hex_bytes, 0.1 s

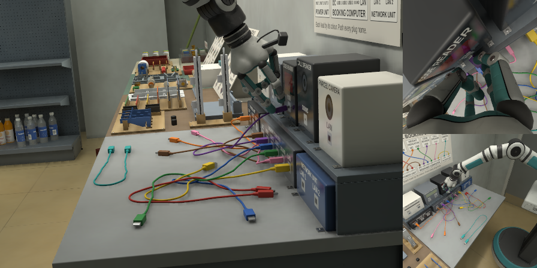R 154 218 1251, 49 87 10, -87 48 6, 44, tips 0 28 100, 23 -8 147, 26 21 157, -17 23 147, -23 -7 147. Base. Camera 379, -2 23 97, 100 7 0

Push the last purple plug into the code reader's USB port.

800800800800800800BF6800800800800800800800800800800800800800800800800800800
